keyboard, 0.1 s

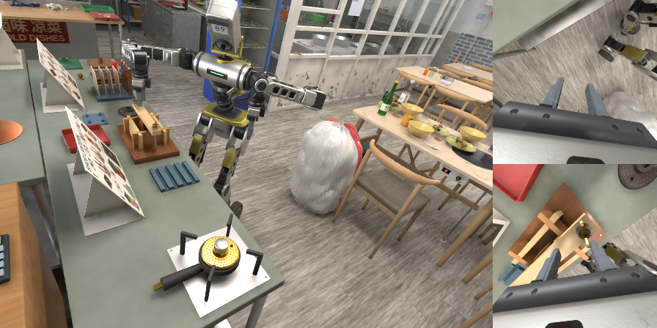R -415 620 1283, 0 100 0, -6 0 100, 56. L 110 572 1058, 0 100 0, 9 0 100, 42. Base. Camera 1603, 9 58 81, 99 -16 0

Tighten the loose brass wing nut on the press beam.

R> a7 f3 w6 x16
